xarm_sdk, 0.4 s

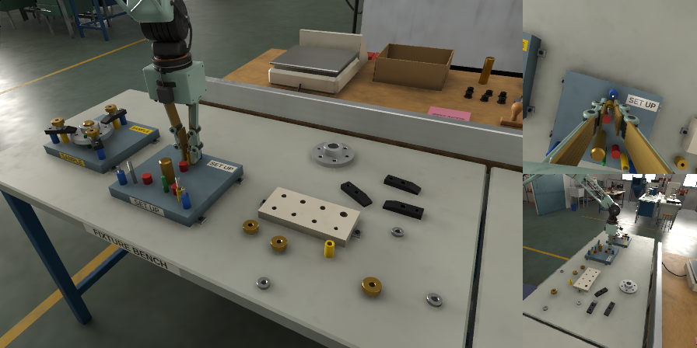R 896 401 66, 0 0 -100, 15 -99 0, 18. Base. Camera 287 -204 579, 69 43 -58, 50 -86 -5
arm.set_servo_cartesian([895.9, 401.0, 65.8, -180.0, 0.2, 8.5])
arm.set_gripper_position(86)
base.move(0.0, 0.0, 0.0)

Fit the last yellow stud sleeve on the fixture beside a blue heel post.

arm.set_servo_cartesian([896.1, 400.9, 70.3, -180.0, 0.3, 8.5])
arm.set_gripper_position(159)
base.move(0.0, 0.2, 0.0)
